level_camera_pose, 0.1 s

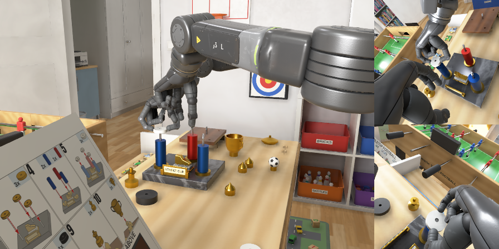R -74 254 893, 1 94 -35, -100 0 -4, 19, tips 17 22 107, 17 69 108, 6 44 68, -10 41 61, -21 40 55. L -7 185 768, 12 99 8, 53 0 -85, 44, tips 15 -17 124, 24 -77 125, 6 -76 126, -10 -40 66, -22 -39 59. Base. Camera 1125, 0 25 97, 100 0 0
R482564473501594465400500496019t500500500i500500500m500500500r500500500l500500500 L498546442512599508553500415044t500500500i500500500m500500500r500500500l500500500 B500500500

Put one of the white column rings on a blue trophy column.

R482563473501594465400500496017t499501499i501497498r500500499 L498546442512599508553500415045t500501500i500501500m500501500
